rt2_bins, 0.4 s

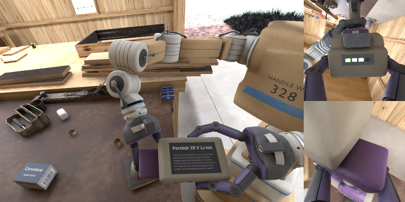R 572 -190 237, 22 66 -72, 96 -29 3, 0, tips 0 -7 141, 0 5 142. L 515 -129 319, 66 -73 -16, 65 67 -36, 72, tips 0 50 146, 0 -39 146. Camera 675 -57 596, -50 -61 -62, -72 69 -10

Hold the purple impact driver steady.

0 128 128 128 128 128 128 255 128 128 128 128 128 128 143 115 131 128 128 128 140 128 128 128 128 128 128
